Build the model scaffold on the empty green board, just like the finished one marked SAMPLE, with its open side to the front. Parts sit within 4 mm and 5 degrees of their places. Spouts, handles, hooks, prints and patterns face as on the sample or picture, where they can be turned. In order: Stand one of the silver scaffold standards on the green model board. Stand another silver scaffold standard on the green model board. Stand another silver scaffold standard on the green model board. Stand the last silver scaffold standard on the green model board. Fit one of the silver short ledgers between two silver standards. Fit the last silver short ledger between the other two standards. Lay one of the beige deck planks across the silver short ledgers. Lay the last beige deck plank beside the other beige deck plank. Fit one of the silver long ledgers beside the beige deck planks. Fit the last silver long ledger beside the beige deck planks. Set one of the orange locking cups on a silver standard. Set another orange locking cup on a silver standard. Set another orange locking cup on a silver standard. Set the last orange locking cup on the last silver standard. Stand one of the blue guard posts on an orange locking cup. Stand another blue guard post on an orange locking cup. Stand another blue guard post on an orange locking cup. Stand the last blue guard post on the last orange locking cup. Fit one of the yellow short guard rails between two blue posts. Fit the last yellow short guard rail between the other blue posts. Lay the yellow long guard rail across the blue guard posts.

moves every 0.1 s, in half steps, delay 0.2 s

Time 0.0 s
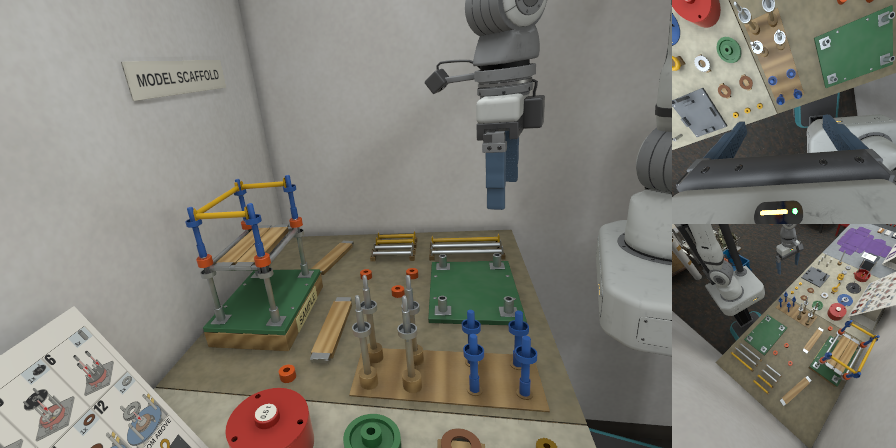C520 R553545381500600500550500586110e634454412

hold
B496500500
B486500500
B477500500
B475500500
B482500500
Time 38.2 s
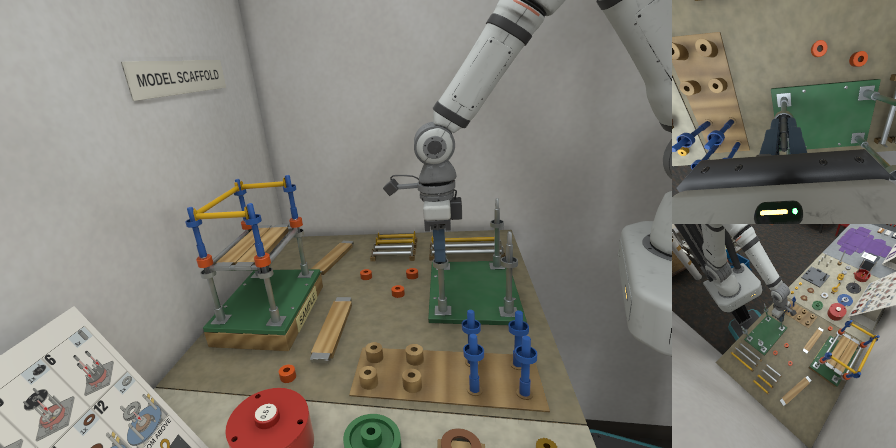C520 R542594433500600500526500597011e603467420

hold
hold
hold
hold
hold
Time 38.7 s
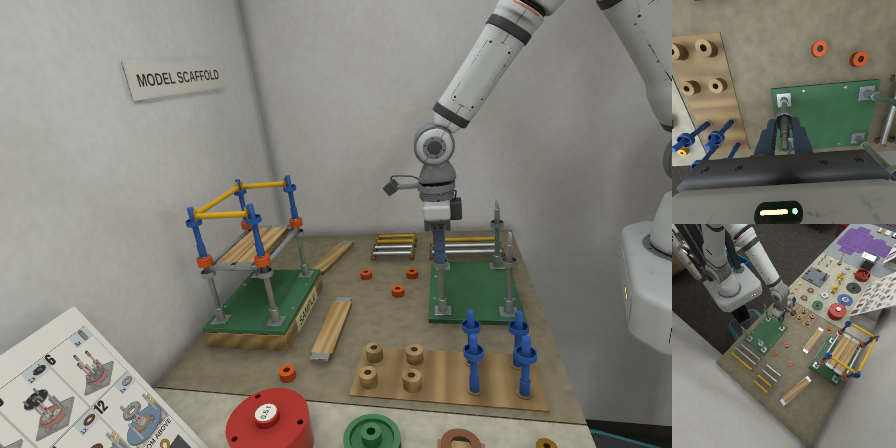C520 R542594433500600500526500597022e603467420

R500490500
R500476500
R502454500
R500432500
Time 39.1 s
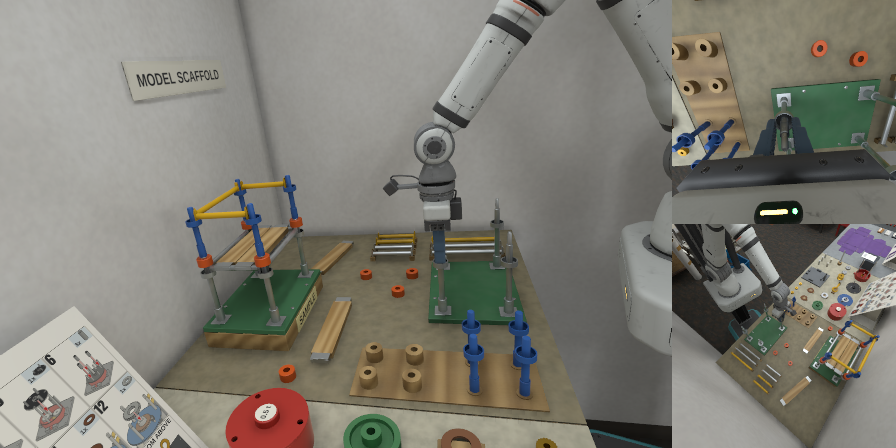C520 R542593433500600500526500597022e603467420

R495422508
R488428523
R477448546500500500504
R469470572
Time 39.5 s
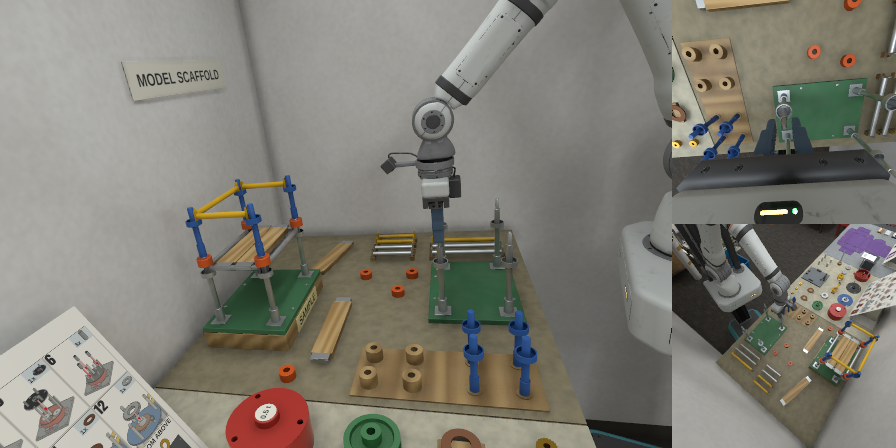C520 R542581433500600500526500597022e611463419

R466494593
R471518602
R477534604500500500500
R483544603
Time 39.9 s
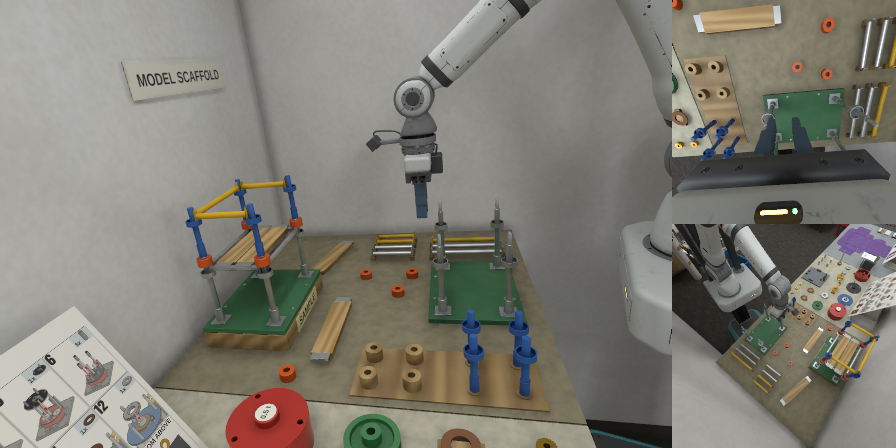C520 R536573447500600500525500597022e610464424

R483550601
R483554599
R483558595
R485560593
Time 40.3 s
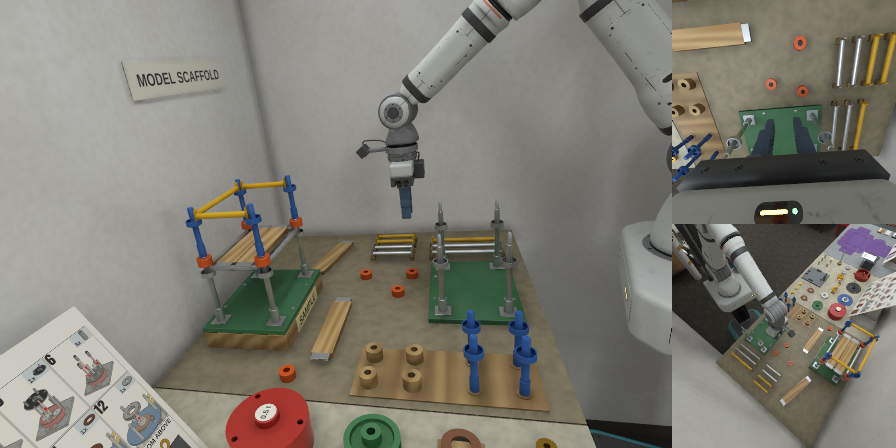C520 R532582469500600500525500597026e601471435

R484564591
R484566589
R486568583
R487564575
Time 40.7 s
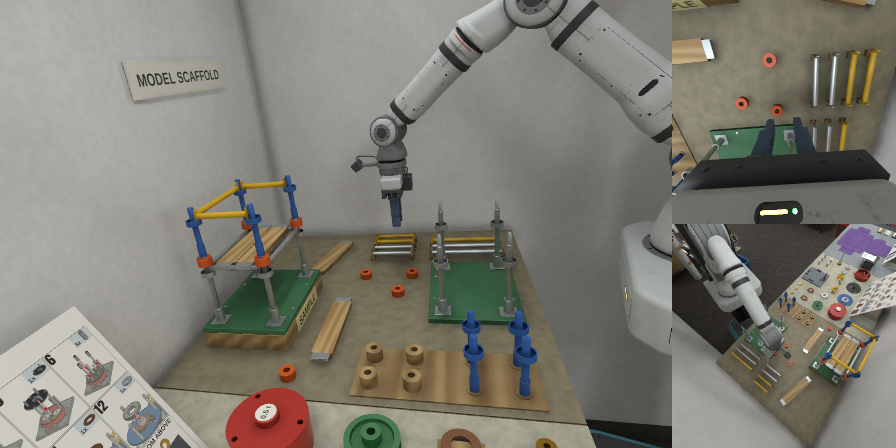C520 R528594489500600500525500597026e592483448

R490556559
R493542539
R495528520
R499514508
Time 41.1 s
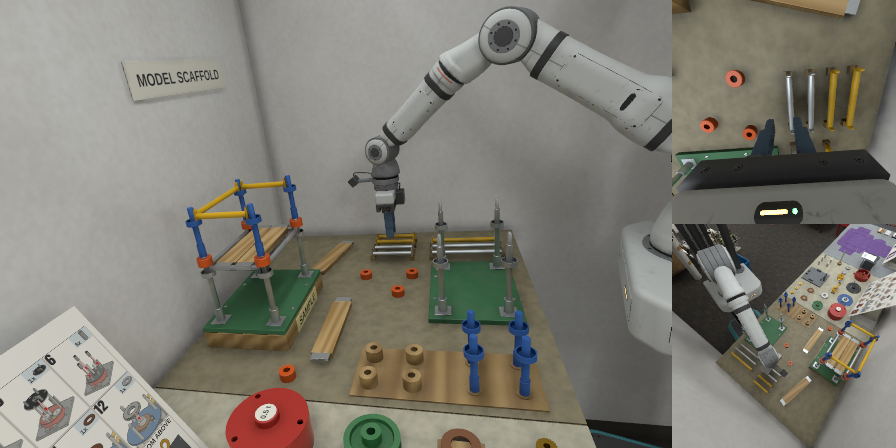C520 R526608505500600500525500597026e586496459

hold
hold
hold
R500500500
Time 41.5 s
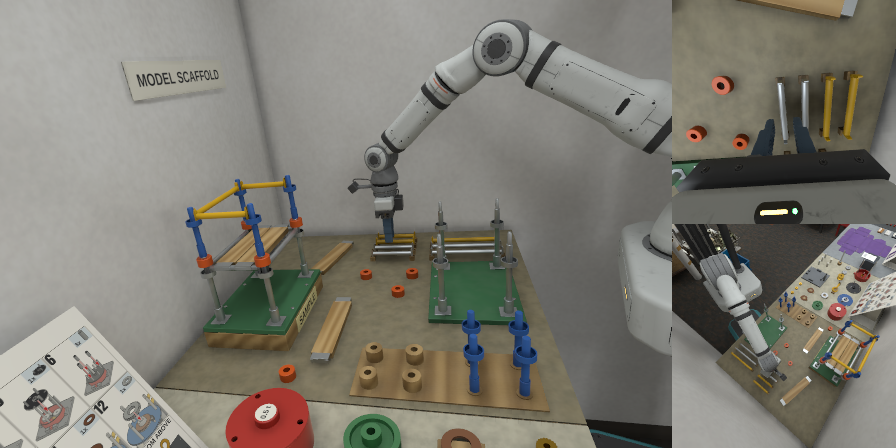C520 R525612507500600500525500597026e585499461

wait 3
R502514498
R504532496
R502550496
R500556498
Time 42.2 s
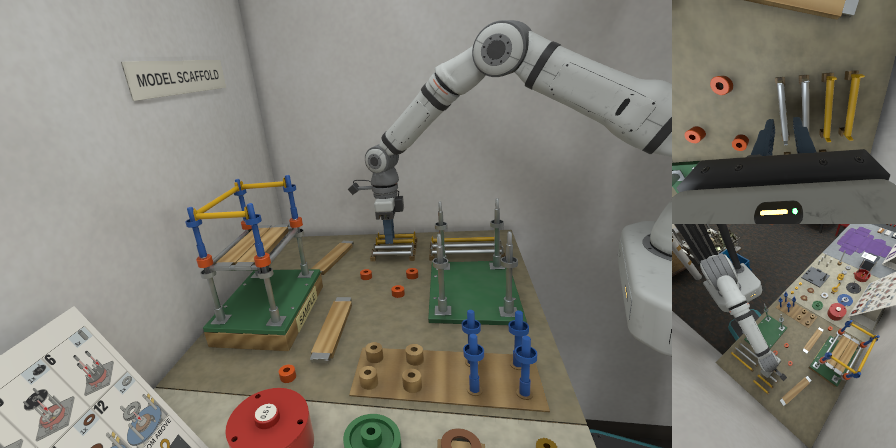C520 R525614507500600500525500597026e585500462

R500546500
R500526500
R502510500
hold
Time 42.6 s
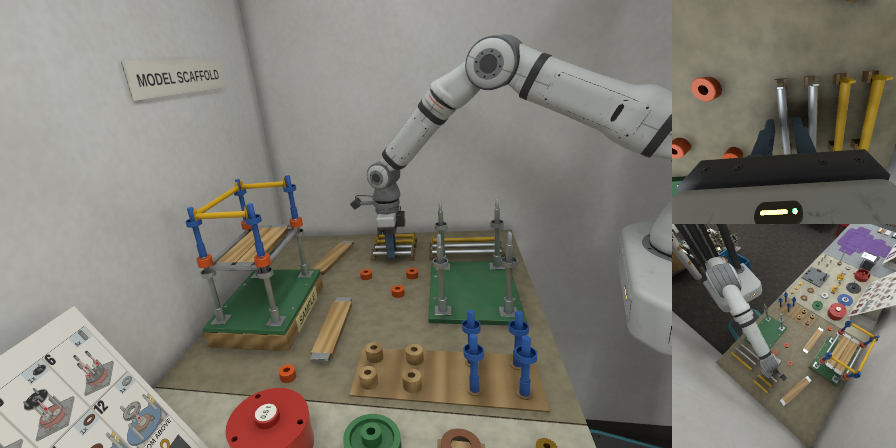C520 R525624507500600500525500597026e582505463

hold
R500498500500500500474
hold
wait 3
R500500500
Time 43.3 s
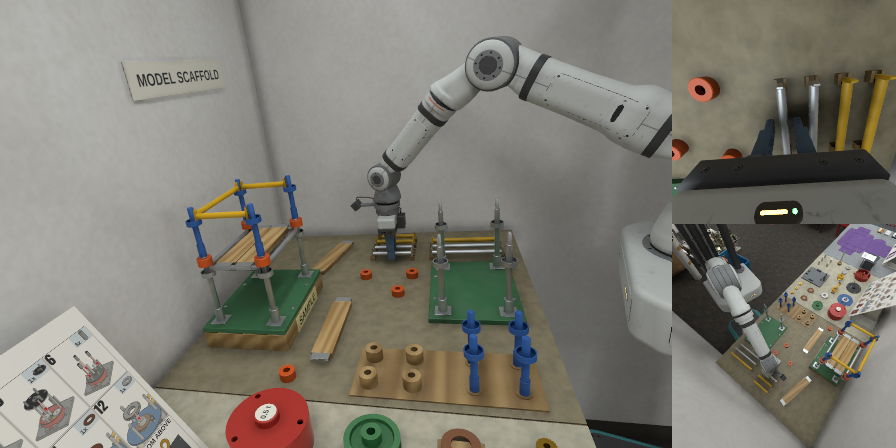C520 R525625507500600500525500597026e582506464

hold
hold
R500498500
R500486500
R502468498
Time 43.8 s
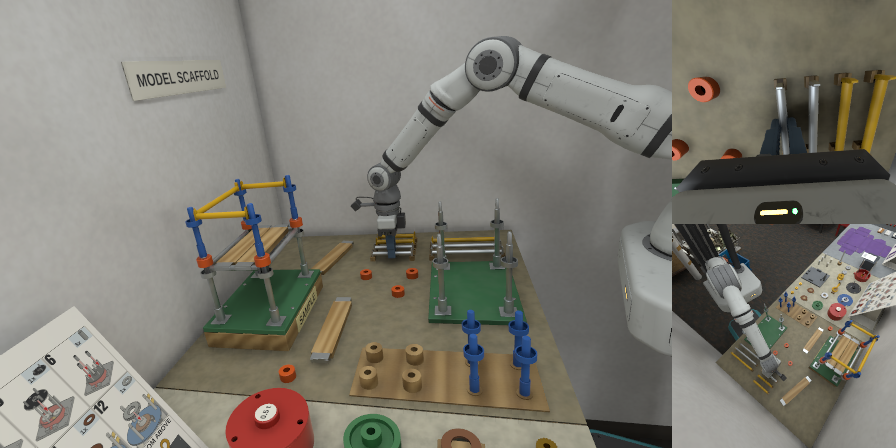C520 R525625507500600500525500597011e582506464

R505442486
R508424471
R514416449
R521420432
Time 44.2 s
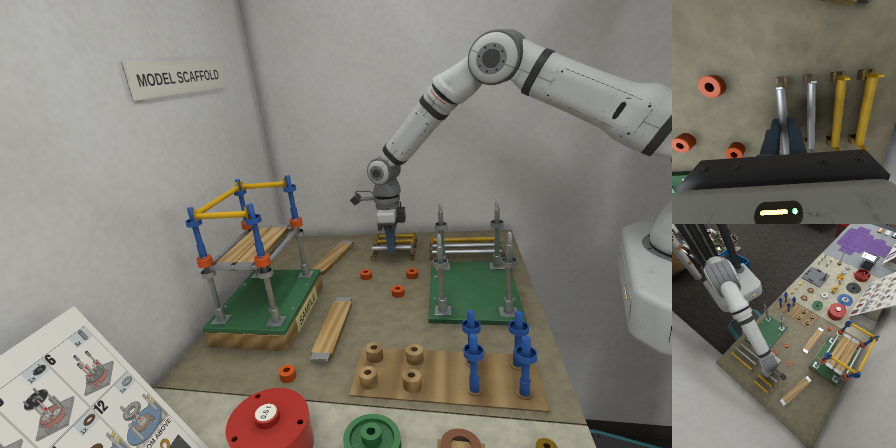C520 R526618506500600500525500597011e584502462

R526426420
R528434414
R532438412
R534442411
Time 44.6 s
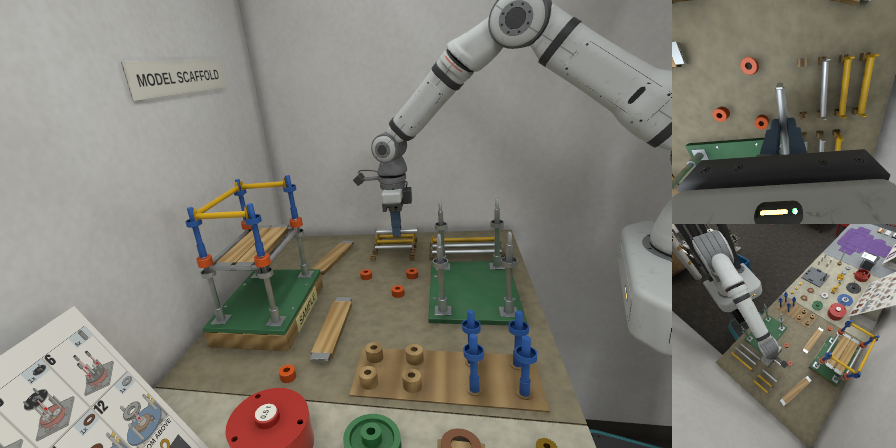C520 R530602493500600501526500597011e590486452

R536442411
R538444411
R540444411
R542444411
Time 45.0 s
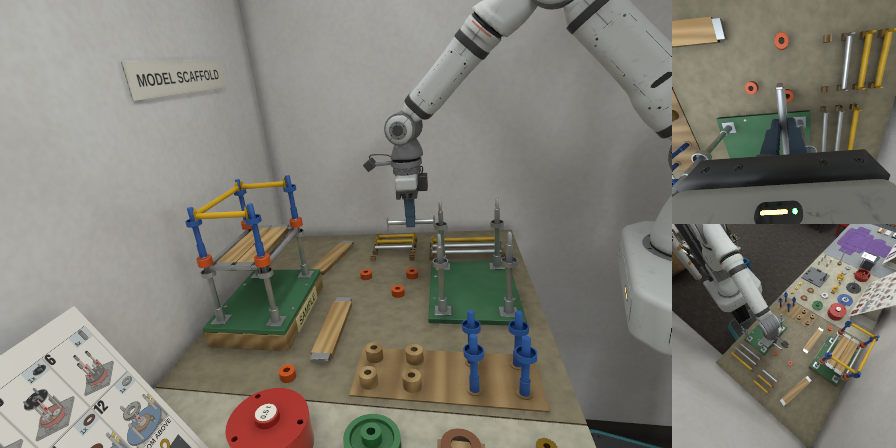C520 R536589474500600501526500597011e600473439

R542444411
R542448411
R542456409
R544468407
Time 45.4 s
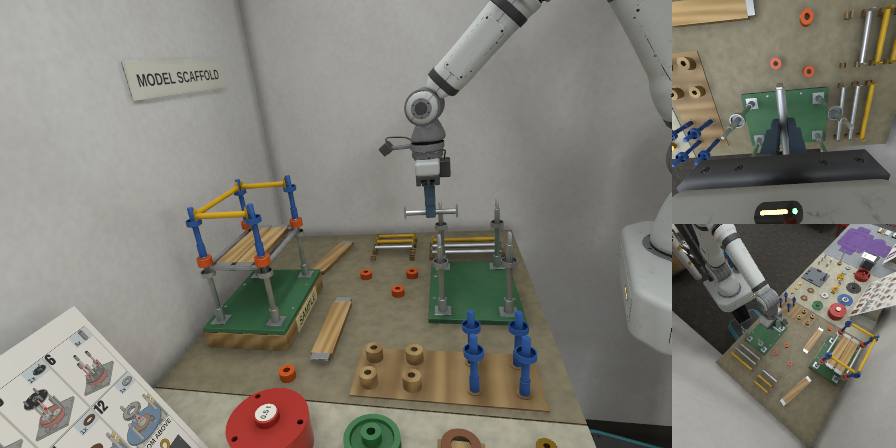C520 R545578456500600501525499597011e613463427

R540490413
R535510425
R524524448
R514528469
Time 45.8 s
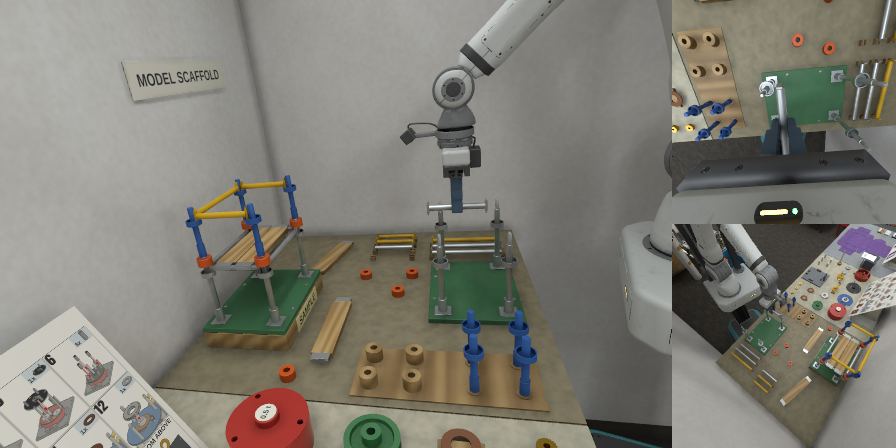C520 R554571436500600501525499597011e626457417

R505520488
hold
R500502500
hold
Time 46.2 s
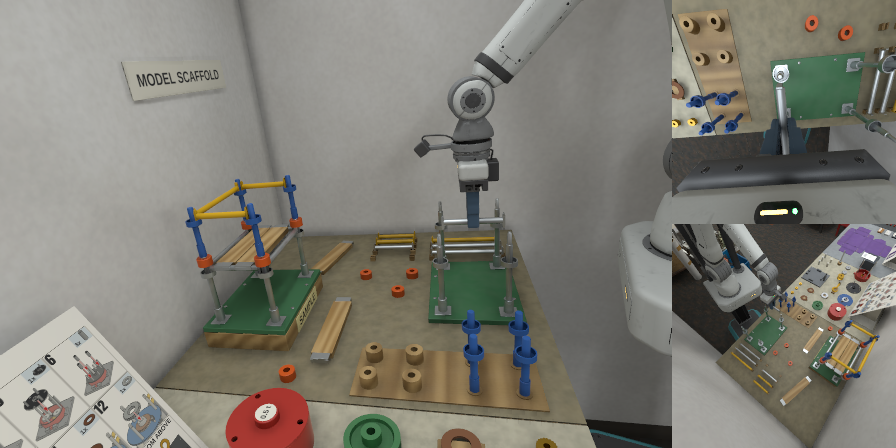C520 R557576429500600500526500597011e626457415

hold
hold
hold
R502514500
R502530500
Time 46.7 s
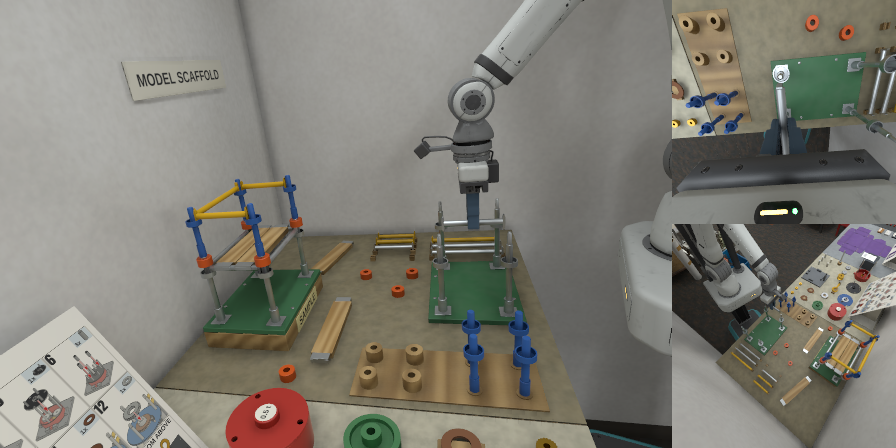C520 R558577429500600500525500597011e626457415

R500544500
R500550500
R502546500
R500540500
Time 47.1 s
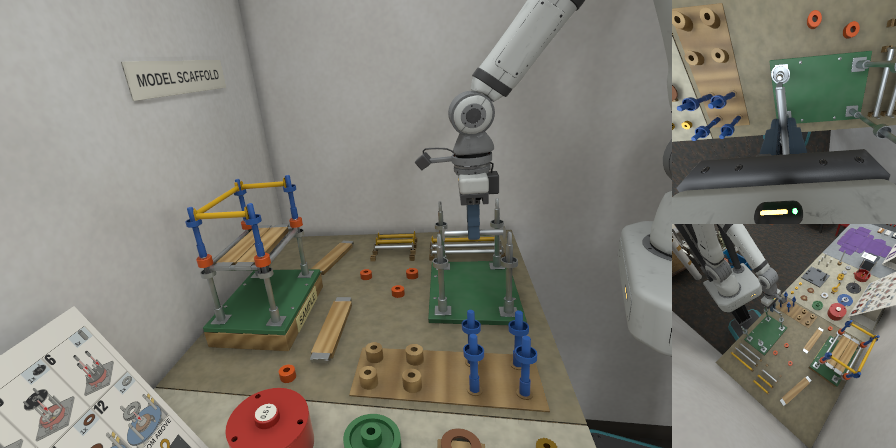C520 R558583429500600500525500597011e622458416

R500536500
R500534500
R500526500
R502516500
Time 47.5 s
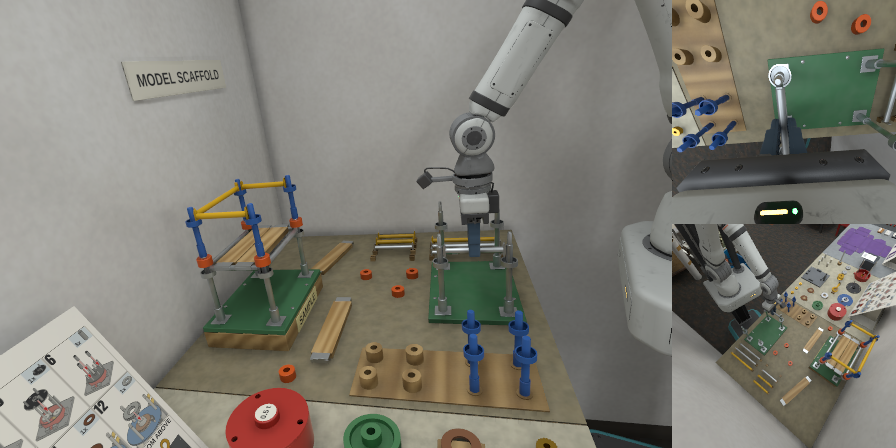C520 R558592429500600500525500597011e615461417

R500508500
R500502500
hold
hold
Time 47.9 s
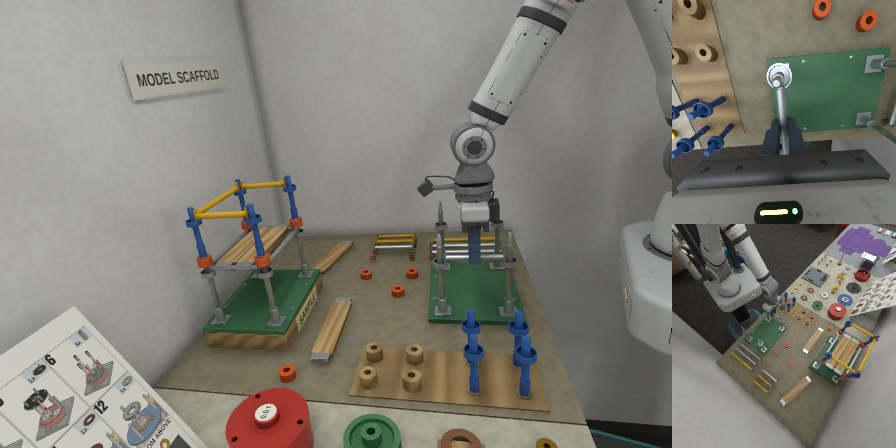C520 R558595429500600500525500597011e612462418

R500500500500500500510
R500500500500500500507
hold
hold
R500492500
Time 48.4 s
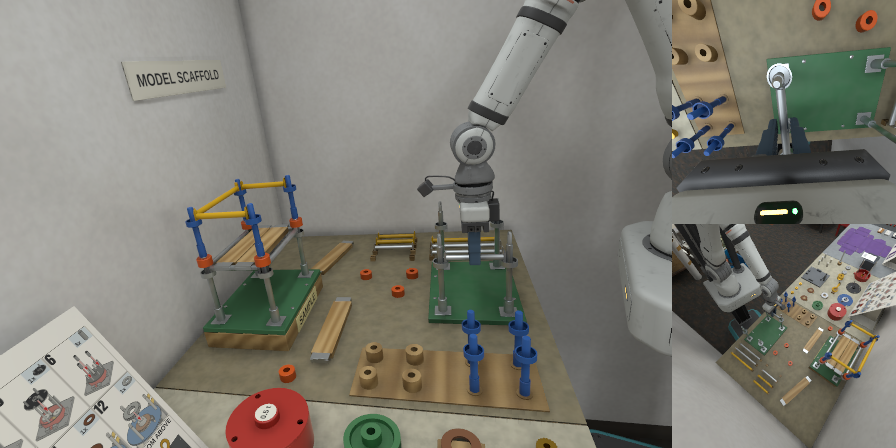C520 R558595429500600500525500597018e612462418

R500478500
R497460508
R492446525
R484446551500500500508
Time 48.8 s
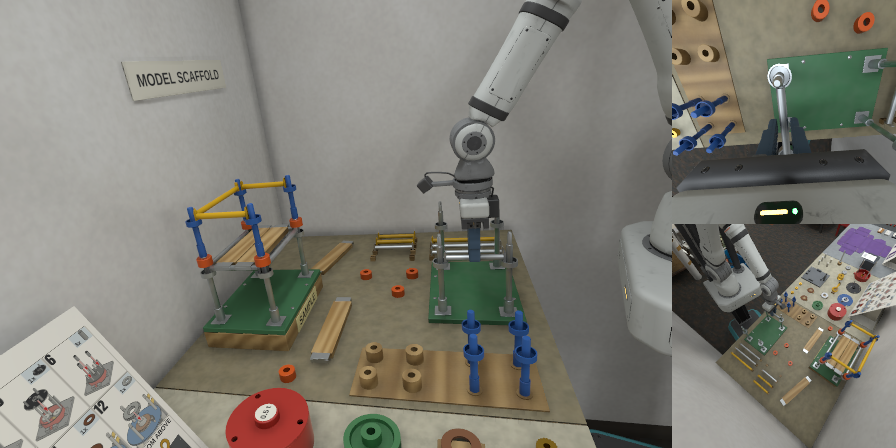C520 R558592429500600500525500597018e613462418

R473458578
R467478597
R463500603
R463516605
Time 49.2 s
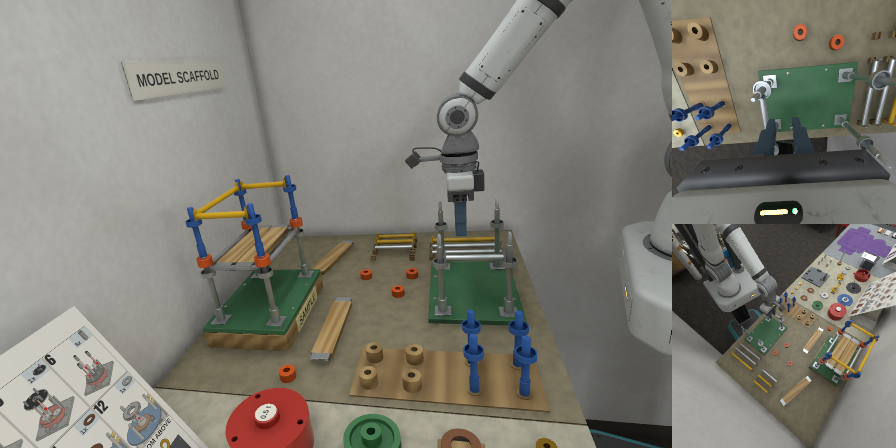C520 R554582441500600500525500597026e618460420

R465526603
R465530603
R463530603
R463528603
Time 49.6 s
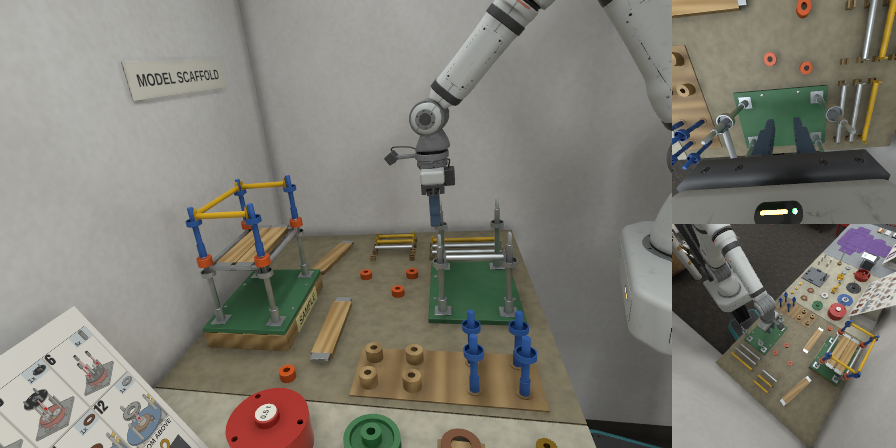C520 R546586463500600499525500597026e610465431

R463528603
R465530601
R465534601
R467540599
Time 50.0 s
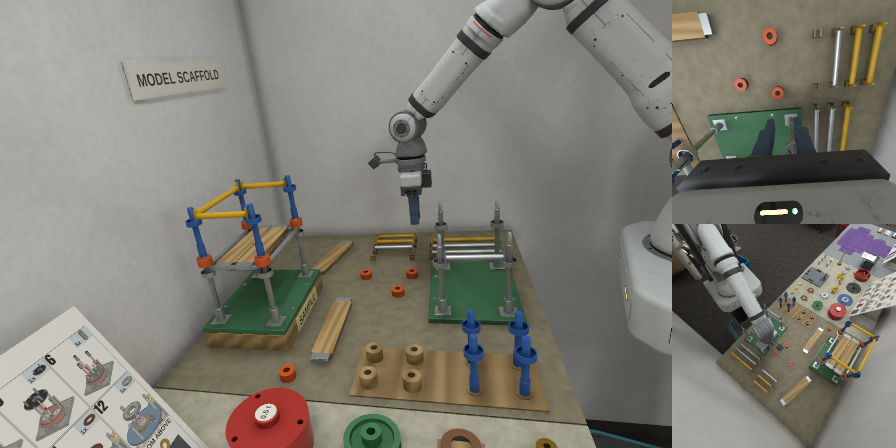C520 R538592485500600500525500597026e600474443

R467546597
R470552586
R473556574
R480552556
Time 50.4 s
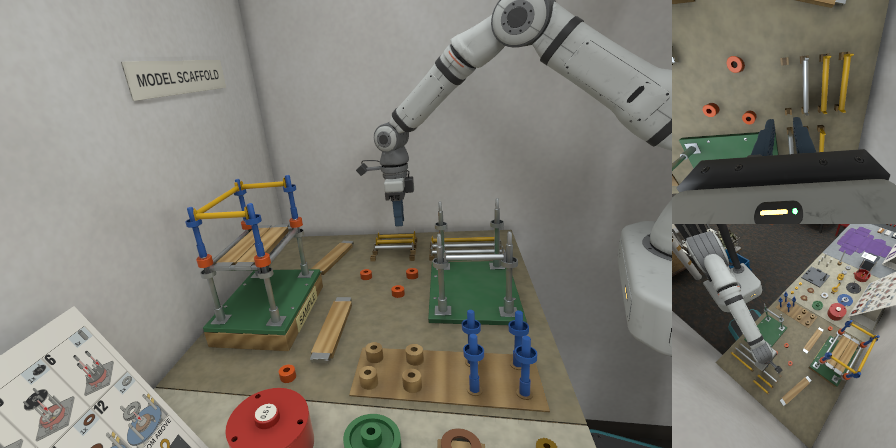C520 R531601505500600500525500597026e592488456

R487542537
R493526519
R498512506
R500506502
